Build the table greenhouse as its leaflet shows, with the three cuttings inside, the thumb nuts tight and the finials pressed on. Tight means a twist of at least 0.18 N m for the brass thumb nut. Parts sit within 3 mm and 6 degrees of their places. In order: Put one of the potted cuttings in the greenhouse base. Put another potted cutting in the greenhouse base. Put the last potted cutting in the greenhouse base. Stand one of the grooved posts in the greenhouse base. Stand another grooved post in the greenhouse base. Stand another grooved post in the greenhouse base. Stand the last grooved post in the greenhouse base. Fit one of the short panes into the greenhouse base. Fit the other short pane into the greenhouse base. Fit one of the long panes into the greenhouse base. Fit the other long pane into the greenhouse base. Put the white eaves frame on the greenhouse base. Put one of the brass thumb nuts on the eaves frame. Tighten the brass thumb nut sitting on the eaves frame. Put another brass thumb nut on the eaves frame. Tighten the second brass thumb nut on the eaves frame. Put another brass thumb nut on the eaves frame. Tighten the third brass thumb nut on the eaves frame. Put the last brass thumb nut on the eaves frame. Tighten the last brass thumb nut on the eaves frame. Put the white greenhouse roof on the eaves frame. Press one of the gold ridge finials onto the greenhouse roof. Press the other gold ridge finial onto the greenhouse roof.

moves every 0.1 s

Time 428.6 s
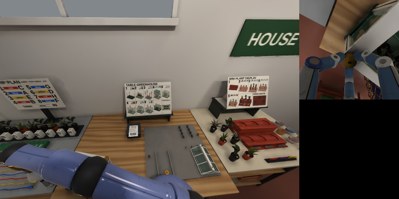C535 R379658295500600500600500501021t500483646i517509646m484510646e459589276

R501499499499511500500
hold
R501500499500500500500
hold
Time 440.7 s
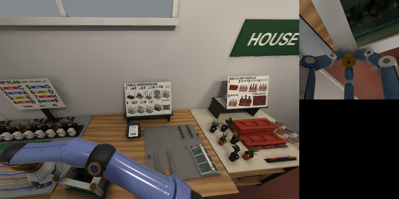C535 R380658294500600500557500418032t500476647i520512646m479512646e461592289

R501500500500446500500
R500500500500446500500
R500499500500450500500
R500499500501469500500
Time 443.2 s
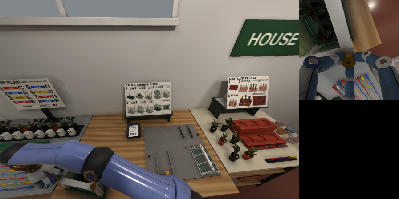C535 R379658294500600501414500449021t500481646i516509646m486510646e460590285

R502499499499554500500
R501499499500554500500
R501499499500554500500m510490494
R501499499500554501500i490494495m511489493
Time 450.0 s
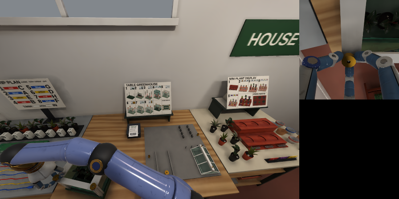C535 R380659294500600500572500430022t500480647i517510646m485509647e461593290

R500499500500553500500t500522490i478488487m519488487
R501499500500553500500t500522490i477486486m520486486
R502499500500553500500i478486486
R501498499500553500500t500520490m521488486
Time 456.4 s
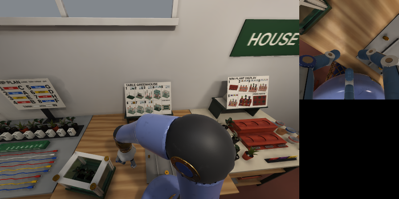C535 R474655314499600500597501524040t500472647i524514646m476514647e519540272

R554509512
R555509512500498499500
R554509511
R554510511500498498500
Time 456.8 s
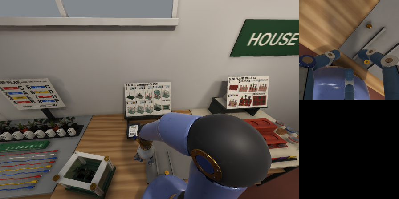C535 R498660319499600500596501526040t500472647i524514646m476514647e528538270

R554510512
R554509513500498499500
R554509512500498499500
R554510512
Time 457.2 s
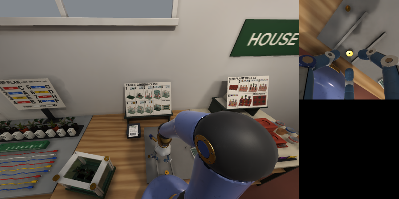C535 R521664323499600500596501529040t500472647i524514646m476514647e531538272

R554510512500498498500
R555511513
R554515513501498499500
R550520512501498499500
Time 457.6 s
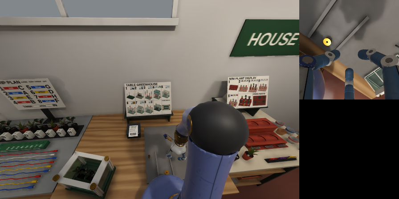C535 R544670328499600500595501532040t500472647i524514646m476514647e531540281

R541528510
R531534508500499499500
R518532505
R506525502
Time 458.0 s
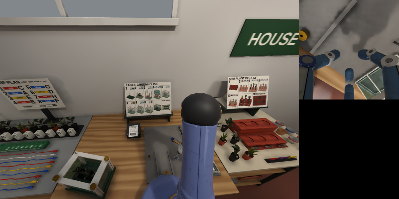C535 R555683330499600499594501533040t500472647i524514646m476514647e533547299

R500514501
hold
hold
hold
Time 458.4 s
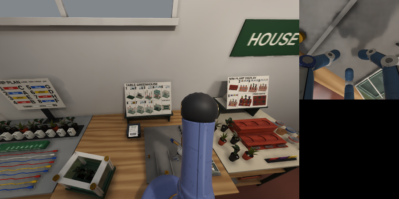C535 R555685331500600500594500533040t500472647i524514646m476514647e534549303

B499502500
B496508500
B491516500
B487524500
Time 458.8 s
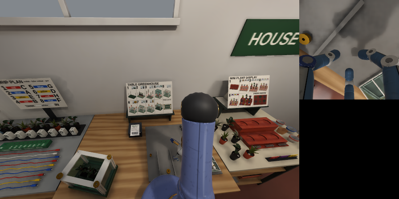C535 R555685331500600500594500533040t500472647i524514646m476514647e535549304

B484530500
B483533500
B482534500
B482534500
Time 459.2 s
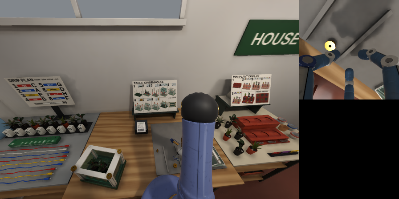C535 R555685331500600500594500533040t500472647i524514646m476514647e536549304

B483531500
B487525501
B491517501
B495509500
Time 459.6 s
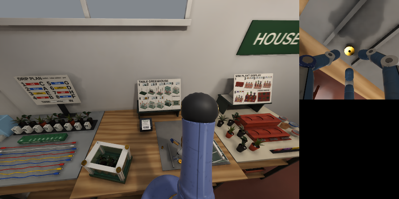C535 R555685331500600500594500533040t500472647i524514646m476514647e535549303

hold
hold
R502508500500501500500
R503516500500503500500
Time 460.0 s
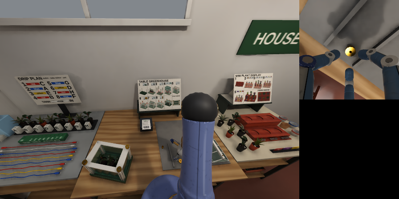C535 R555687331500600500595500532040t500472647i524514646m476514647e535549304

R503521501
R502522501500502500500
R501519500
R500514500
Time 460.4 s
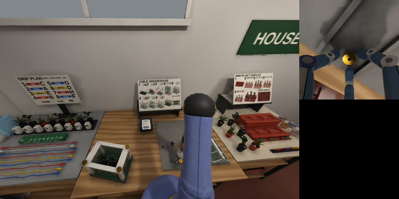C535 R556696331500600499596500529040t500472647i524514646m476514647e540555312

R499507500
hold
hold
hold
Rt500506500i496498500m504497500
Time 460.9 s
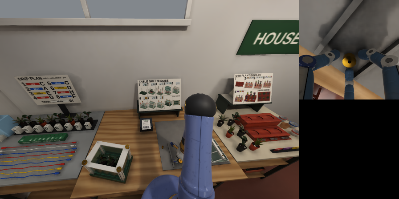C535 R556697331500600500596500529040t500472647i524514646m476514647e542556314

hold
Rt500506500m504497500
Rt500506500i496498500m505497500
Rt500505500i496498500m505497500
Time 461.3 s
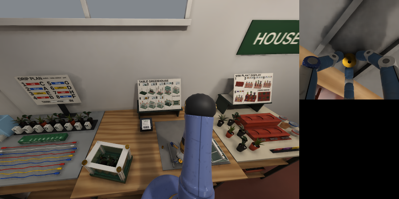C535 R556697331500600500596500529026t500480647i520511646m481511647e542556314

Rt500505500i496498500m505497500
Rt500501500i496498500m501500500
Rt500502499i499499500m503499499
Rt500507497i493496497m509495496
Rt500512494i488493493m515491492
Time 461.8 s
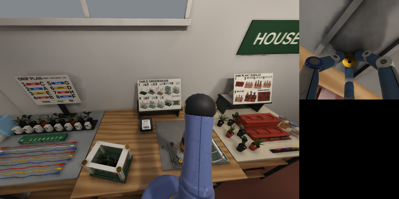C535 R556697331500600500596500529023t500482647i517510647m483510647e542556314

Rt500510495i489493494m513492493
hold
Rt500509496
Rm511492494
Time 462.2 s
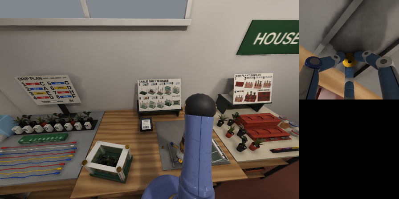C535 R556697331500600500596500529021t500483646i517510646m484510647e542556314

hold
R501492500
R501479500
R500465499
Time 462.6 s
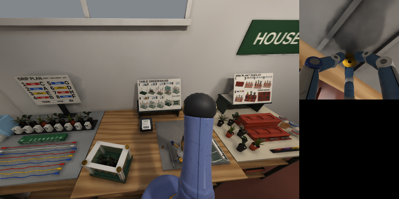C535 R556691331500600500596500529021t500483646i517510646m484509647e539553310

R500453500t500510496i488494494m512492494
R500446500t500511495i487493493m514491493
R500444500499499500500t500513494i485492492m515490491
R495445500499494500500i485491492m516490491
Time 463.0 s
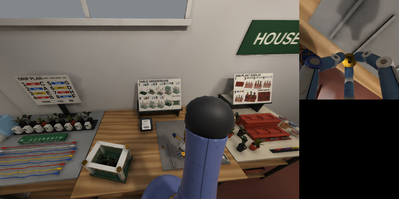C535 R555668331499600501595501531020t500483646i516510646m484509646e532542289

R488447501499487499500
R478454502499478499500
R469464503499469499500
R463476504499464500500
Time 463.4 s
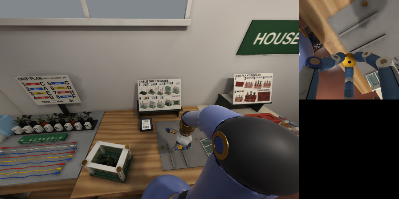C535 R545650332500600501577500563020t500483646i516510646m484509646e537538269

R460487504499461500500
R459494504499460500500
R460498504500461500500
R460500504500461501500
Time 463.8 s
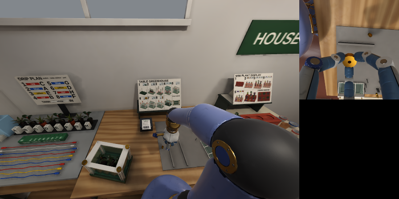C535 R527648334501600500529499596020t500483646i516510646m484509646e536538267

R460500504499461501500
R460500504499461501500
R461500503500461501500
R461499503500462501500
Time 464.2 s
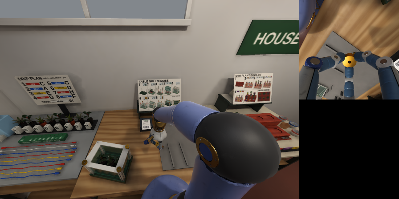C535 R510648335500600500471500596020t500483646i516510646m484509646e531538271

R461499504500462500500
R460500504500461500500
R460500503500461501500
R461500503500462501500
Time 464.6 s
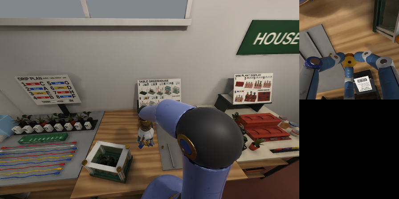C535 R493648337501600500423501564020t500483646i516510646m484509646e524540276

R461500503500462501500
R461500503500461501500
R461499504500461501500
R461499504500462500500
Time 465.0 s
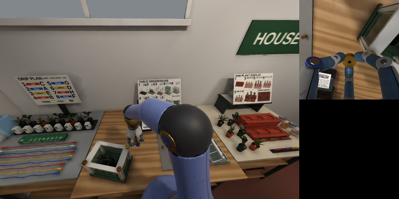C535 R476648338501600500401501511020t500483646i516510646m484509646e517542281

R461500503500462500500
R461500503500461501500e480509511
R461500503500461501500
R461500504500462501500
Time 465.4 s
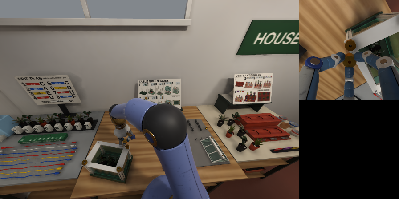C535 R459648340501600500411500454020t500483646i516510646m484509646e508546287

R461500504500462501500
R461500504501462501500
R461500503501462501500m515489491
R461499503500461501500
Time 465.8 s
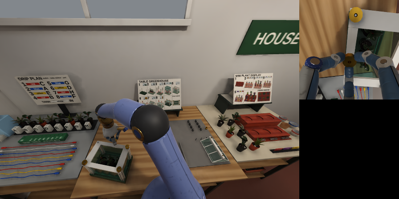C535 R442648341500600500450500413020t500483646i516510646m484509646e501552293

R461499504500461500500
R462500504500462500500
R462500503500462501500
R462500504500463501500
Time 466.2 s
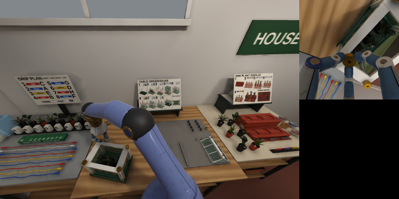C535 R425648342501600499506499400020t500483646i516510646m484509646e492561301

R464500504501465501500
R470500503501470501500
R478500501500478501500
R487500501500486501500
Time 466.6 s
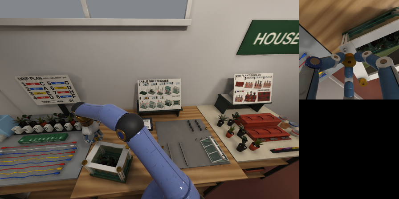C535 R413648344501600499545499411020t500483646i516510646m484509646e484571305

R494500501
Rt500511495i488491494m513491493
Rt500509496i491493495m511493494
hold
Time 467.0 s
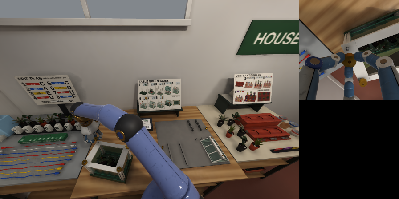C535 R412648344500600500547500412021t500483647i517509646m484509646e483572306

R500503500i490493495
R499509501
R499512502e495504499
R499513503
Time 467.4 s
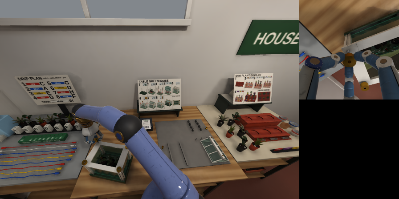C535 R412652344500600500547500412021t500483647i517509646m484509646e482573306

R499511501
R499508501
R500506500
R500506500
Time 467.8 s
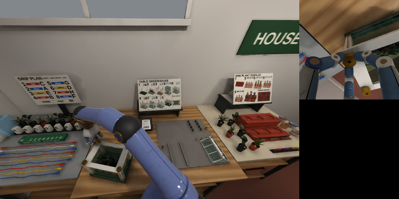C535 R412656345500600500547500412021t500483647i517509646m484509646e481575306

R500504500
R500502500
hold
hold
hold
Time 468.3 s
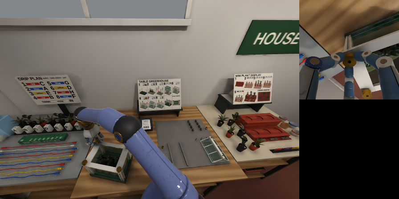C535 R412657345500600500547500412021t500483647i517509646m484509646e481575306

R500500500500502500500i490494495m509493495
R500501500500504500500t500509496i491494495
R500501500500505500500i491495496m508493496
R500501500500508500500t500508497i492495496
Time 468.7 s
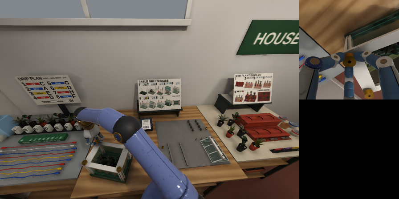C535 R412657345500600500542500409021t500483647i517509646m484509646e481575306

R501501500500525500500m508494496
R500500499500542500500i491494496
R500500499500550500500i491495496
R500500499500552500500t500510496i490495495m509493495
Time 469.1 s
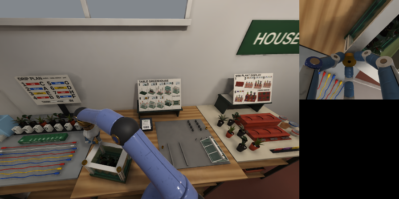C535 R412657345500600500491500400021t500482647i517509646m484509646e479575304

R500500499500552500500t500511495i488494494m510492494
R500500499500552500500m511492494
R500500499500552500500
R500500499500552500500
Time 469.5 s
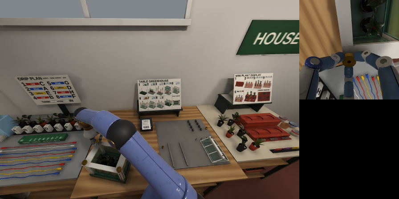C535 R412657345500600500430500429021t500482647i517509646m484508646e477575301

R500500499500552500500
R500500499500552500500e493501490
R500500498500552500500
R500500498500552501500
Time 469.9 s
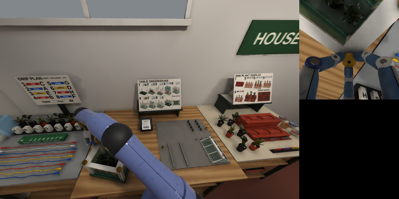C535 R412657345501600500400501509021t500482647i516509646m483508646e474575297

R500501499500552501500
R499500499500552500500
R499500499500552500500
R499501499500552501500
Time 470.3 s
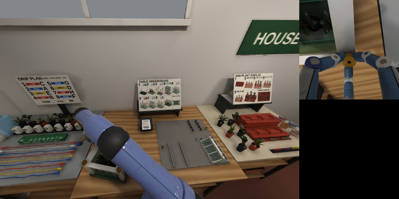C535 R412657345501600500436500577021t500482647i516509646m483509647e472576294

R499501499500552501500e493503491
R499501499500552500500
R499501499500552500500
R499501499500552501500
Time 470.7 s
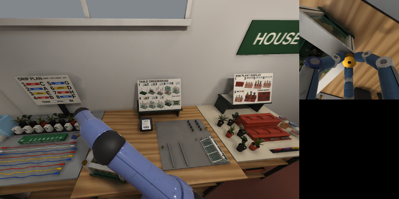C535 R412658345500600500508500600021t500483646i516510646m483509647e470577291

R499501499500552501500
R500501499500552500500
R500501499500552500500
R500501499500552500500e493506491
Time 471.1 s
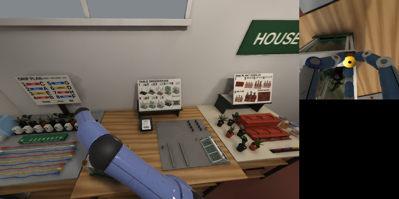C535 R412658345500600500576500565021t500483646i517510646m484509646e468578288

R500501500500552500500
R500501500500552500500
R500501500500552500500
R500501500500552500500
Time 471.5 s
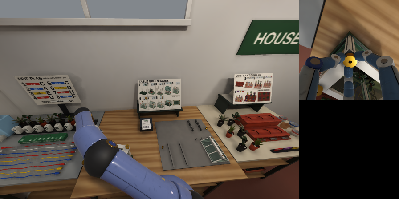C535 R412657345499600500600501502020t500484646i518509646m484508646e465581285

R501501499500552500500m510495495
R501501499500549499500
R501501499500530499500
R501501499500511500500
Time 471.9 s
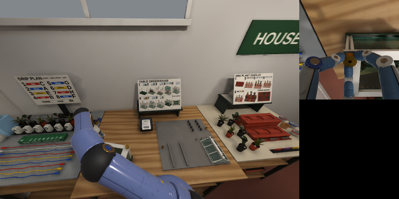C535 R411657345500600500575500434020t500483646i519508646m485507646e464583283

hold
Ri486496494
R500499500500500500500
hold
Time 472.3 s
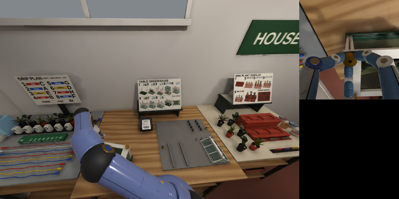C535 R411657345499600501573501432020t500483646i518509646m485508646e463583283

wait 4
Rm510496496
hold
Rm509496496
R501500499500498500500t500505498i493498498m505498498
R501501499500496500500t500499500i500499500m500500499
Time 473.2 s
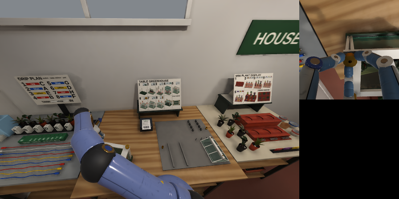C535 R411657345499600501574501433021t500483646i519509646m485508646e463583283

R501501499499494499500i501500500m499500500
R501501499499493499500t500498500i501501500m499501500
R501501500500482500500t500499500i501501500m498502500
R501500500500464500500t500497500i503502500m497503500
